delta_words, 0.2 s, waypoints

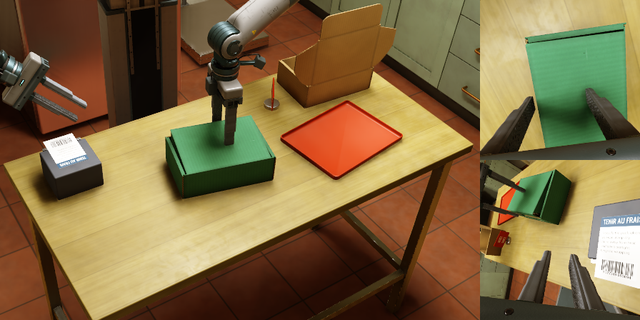R -345 992 1295, 77 63 10, -56 74 -37, 30. L 17 1045 1312, 1 100 -1, 35 -2 -94, 83. Base. Camera 1148, 4 66 75, 100 -6 0

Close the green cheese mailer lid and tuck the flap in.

R left 41 down 6 away 9 tipaway 5 cw 3 tipright 10 L left 1 down 12 away 1 tipaway 6 tipleft 2 close 1
